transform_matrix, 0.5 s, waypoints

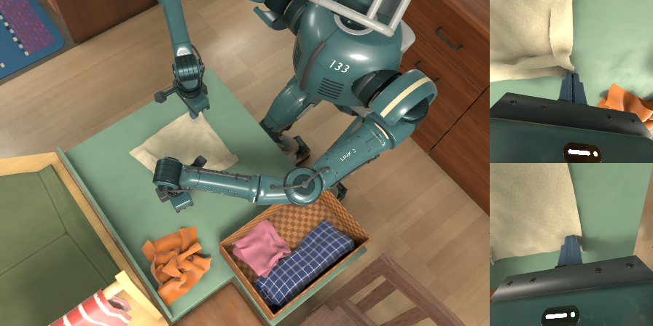R 384 -186 14, 0 5 -100, 0 -100 -5, 0. L 563 9 21, -9 -6 -99, 16 98 -7, 2. Base. Camera 734 437 1212, -28 -31 -91, -79 61 4
right matrix: 1.000 0.002 0.004 0.384 0.001 -0.999 0.052 -0.186 0.004 -0.052 -0.999 0.014; gripper: 0.000
left matrix: -0.983 0.162 -0.090 0.563 0.168 0.984 -0.058 0.009 0.079 -0.073 -0.994 0.021; gripper: 0.002
base: 0.000 0.000 0.000

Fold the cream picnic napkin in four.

right matrix: 1.000 -0.001 -0.002 0.368 -0.001 -0.998 0.062 -0.194 -0.002 -0.062 -0.998 0.012
left matrix: -0.983 0.162 -0.090 0.563 0.167 0.984 -0.058 0.009 0.079 -0.072 -0.994 0.021; gripper: 0.000
